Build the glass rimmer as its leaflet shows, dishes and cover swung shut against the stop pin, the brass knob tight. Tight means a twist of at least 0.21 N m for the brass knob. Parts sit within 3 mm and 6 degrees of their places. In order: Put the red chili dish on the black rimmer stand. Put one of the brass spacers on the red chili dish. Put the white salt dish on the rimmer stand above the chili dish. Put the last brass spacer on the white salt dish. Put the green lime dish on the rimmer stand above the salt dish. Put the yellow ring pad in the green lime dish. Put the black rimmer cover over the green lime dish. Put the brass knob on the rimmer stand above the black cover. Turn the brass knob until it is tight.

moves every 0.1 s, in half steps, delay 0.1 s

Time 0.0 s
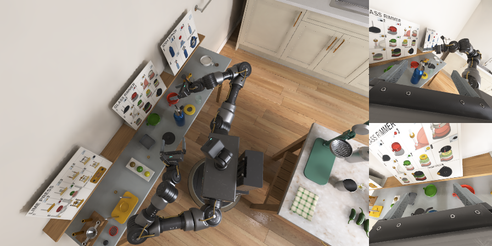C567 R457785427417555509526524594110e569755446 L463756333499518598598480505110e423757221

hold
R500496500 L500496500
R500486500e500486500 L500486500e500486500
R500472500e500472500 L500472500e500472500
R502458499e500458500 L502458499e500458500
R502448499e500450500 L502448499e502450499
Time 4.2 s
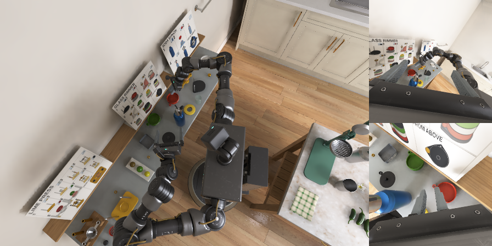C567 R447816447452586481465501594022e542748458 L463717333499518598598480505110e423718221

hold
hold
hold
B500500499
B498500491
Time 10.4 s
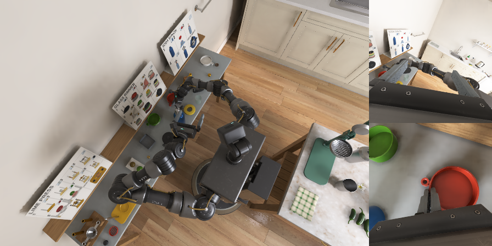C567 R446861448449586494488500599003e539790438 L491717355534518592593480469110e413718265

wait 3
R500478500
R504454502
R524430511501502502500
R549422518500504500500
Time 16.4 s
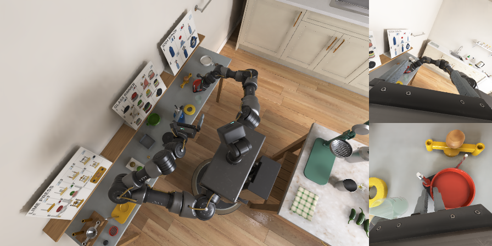C567 R500853478450586510519500598014e589776446 L491717355534518592593480469110e413718265

R502428399497534492500
R495442383495538492500
R495462373495538492500
R492478368496532493500e433520509
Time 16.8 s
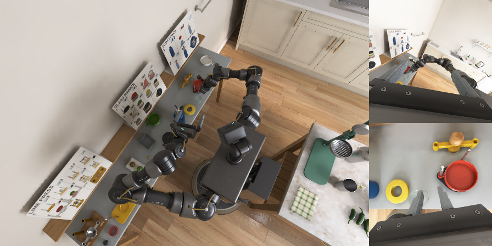C567 R501839461457588518538500592035e592770447 L491717355534518592593480469110e413718265

R481488365497524495500e397512513
R469490375498514497500e376492517
R463492389498508497500e361464517
R462492403e357438510
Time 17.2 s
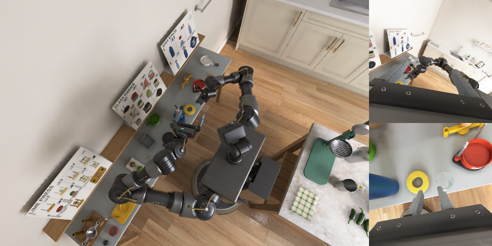C567 R498835436462590523554501584035e576772449 L491717355534518592593480469110e413718265

R459492401501504497500e331418503
R452490391499504498500e300400475
R449486381501504497500e272396443
R444482377501504497500e267390404
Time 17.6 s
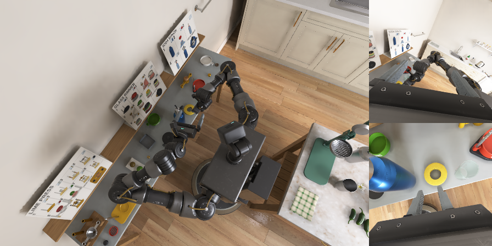C567 R490834416463590523556501583035e545758450 L491717355534518592593480470110e413718265

R441480374501504497500e280382369
R443480375499504498500e310378341
R446476380499504498500e346382328
R450478387499504498500e386406335
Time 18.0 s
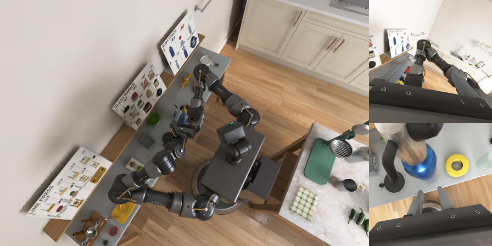C567 R479831393465590525558500582035e504737427 L491717355534518592593480469110e413718264

R458482404e426442367
R465486423499502498500e455472410
R478488450
hold
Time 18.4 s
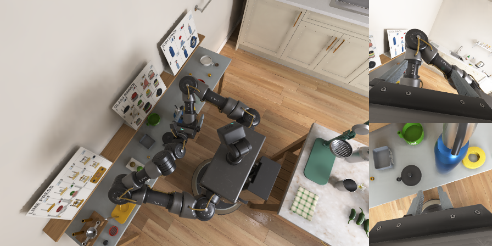C567 R471827374466591525560500580035e486723401 L491717355534518592593480469110e413718265

R497498495
hold
hold
hold
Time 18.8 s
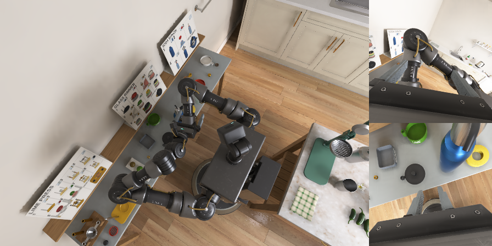C567 R470826371466591525560500580035e485723398 L491717355534518592593480469110e413718264

B501500504
B502500512
B503500521
R499500498 B505500529
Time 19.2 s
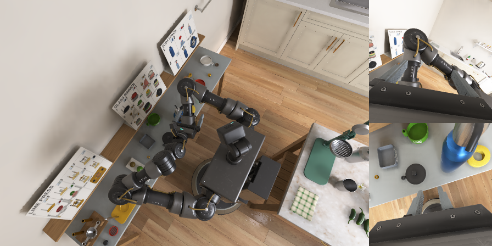C567 R468826370466591524559500581035e484723397 L490717355533518593594480471110e413718263

L498500497 B507500538
B508500546
R499500498 B508500553
R499500498 B510501559
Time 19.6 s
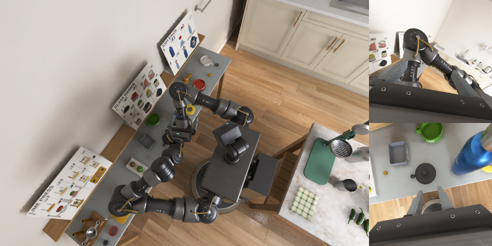C567 R458826363464591521550500587035e471723391 L482717349523518596596480481110e415718250

L501498497 B511501566
R499500498 B512501571
B513501575
B514501580
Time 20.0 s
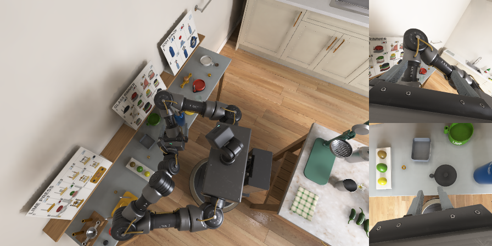C567 R443826346460591514533500594035e450723377 L468717337505518598598480499110e421718228

B514501582
B514501584
R502498499 B514501586
R502498499500498500500 L502500499 B514501587
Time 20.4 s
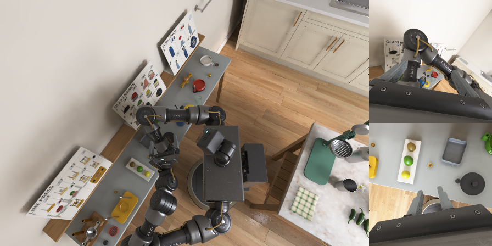C567 R428826322458591504510500599035e428723353 L455717319482518597596480522110e435718202

B515501587
B515501584
R500500500 B514501582
B513501579
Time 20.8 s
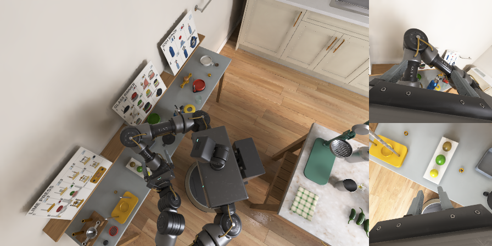C567 R419826293459591493484500599035e411723324 L446717297459518589587480545110e456718178

B513501575
B512501570
B511501565
B510501558
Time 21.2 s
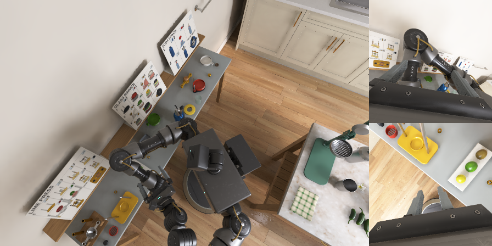C567 R418826267461591484463500593035e403723295 L443717276440518578575480563110e479718163

B509501552
R499500503 B507501545
B506501536
L500500504 B505501527
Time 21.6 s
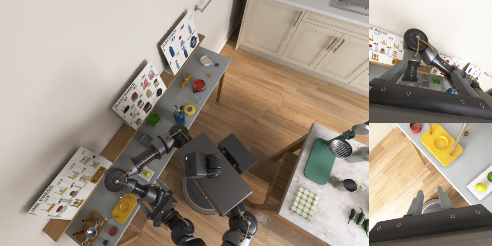C567 R420826248464591479449500586035e401723274 L443717261429518568565480574110e496718155

R499500503500502500500 B503501519
B502501510
hold
R499498503
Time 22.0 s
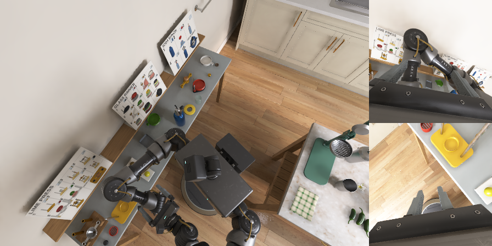C567 R422826241465591477444500583035e401723265 L444717256425518563560480578110e503718153

hold
hold
hold
hold
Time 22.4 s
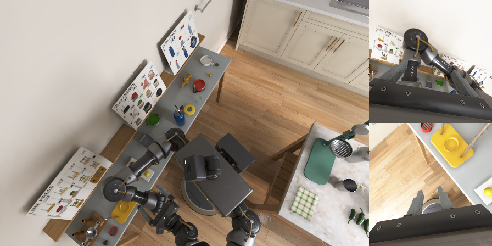C567 R421826241465591477444500583035e401723265 L444717256425518563560480578110e503718153

R478506518 B500500500
R455514541
R427520565
R415520575
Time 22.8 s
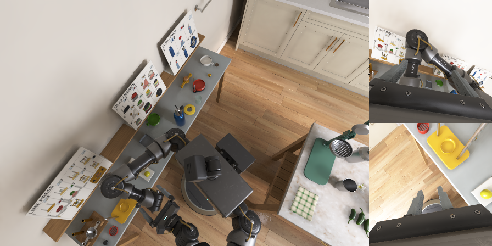C567 R416828246465591477444500583035e397724269 L444717256424518563560480578110e503718153

R405520581
R403518583e417526657
R402518581e425540680
R399520576e439552699
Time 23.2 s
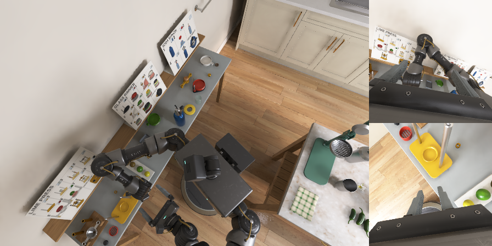C567 R398831261465591477444500583035e380730294 L444717256425518563560480578110e503718153

R394522572
R390526565
R386528551
R382530534
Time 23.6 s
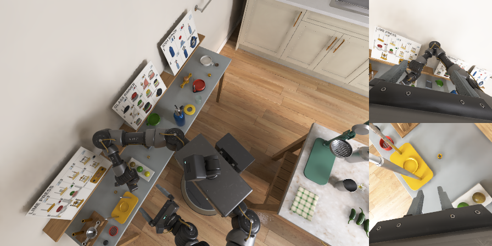C567 R378836274466591477445500583035e372739330 L444717256425518563560480578110e503718153

R381530507e505522556
R385530478
R397528454
R419524443
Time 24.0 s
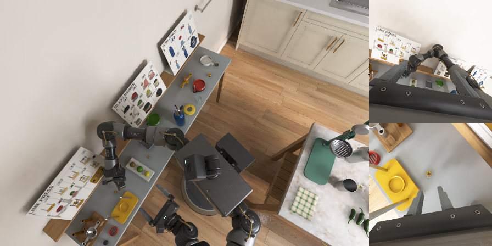C567 R355842275465591477445500583035e373744343 L444717256424518563560480578110e503718153

R443516444
R464510454
R483506473
hold
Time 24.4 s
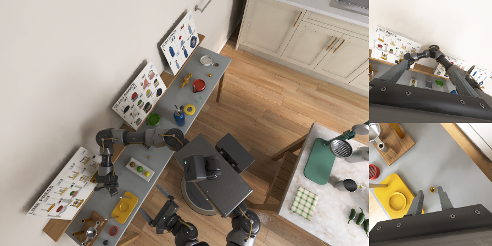C567 R344846266466591477445500583035e372748335 L444717256424518563560480578110e503718153

R500498496
hold
hold
R500500500
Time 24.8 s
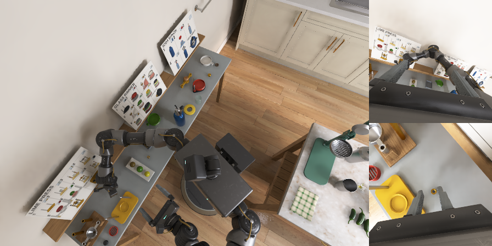C567 R344845265465591477444500583035e372748333 L444717256425518563560480578110e503718153

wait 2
R499524503
R499548503498500501500
R498564504
R498560504e501532487
